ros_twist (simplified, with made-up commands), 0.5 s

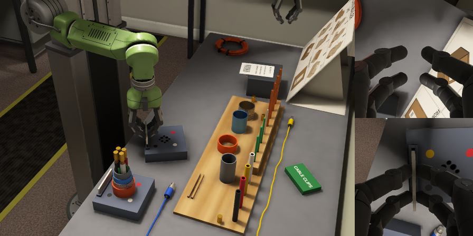R 255 -180 876, 0 0 -100, 77 64 0, 0, tips 18 -8 146, 18 8 146, -18 8 146, -18 -8 147. L 355 575 958, 0 -1 -100, 82 58 0, 15, tips 18 16 147, 18 -15 147, -18 -15 147, -18 15 147. Base. Camera 841 -903 1626, -44 66 -61, 83 55 0

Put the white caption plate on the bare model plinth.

right_twist: {linear: {x: -0.001, y: 0.002, z: -0.017}, angular: {x: 0.00, y: 0.00, z: 0.02}}
right_gripper: {position: 0.000}
right_thumb: {thumb_x: 0.000, thumb_y: 0.000, thumb_z: 0.000}
right_index: {index_x: 0.000, index_y: 0.000, index_z: 0.000}
right_middle: {middle_x: 0.000, middle_y: 0.000, middle_z: 0.000}
right_ring: {ring_x: 0.000, ring_y: 0.000, ring_z: 0.000}
left_twist: {linear: {x: 0.000, y: 0.000, z: 0.000}, angular: {x: 0.00, y: 0.00, z: 0.00}}
left_gripper: {position: 0.015}
left_thumb: {thumb_x: 0.000, thumb_y: 0.000, thumb_z: 0.000}
left_index: {index_x: 0.000, index_y: 0.000, index_z: 0.000}
left_middle: {middle_x: 0.000, middle_y: 0.000, middle_z: 0.000}
left_ring: {ring_x: 0.000, ring_y: 0.000, ring_z: 0.000}
cmd_vel: {linear: {x: 0.000, y: 0.000}, angular: {z: 0.000}}
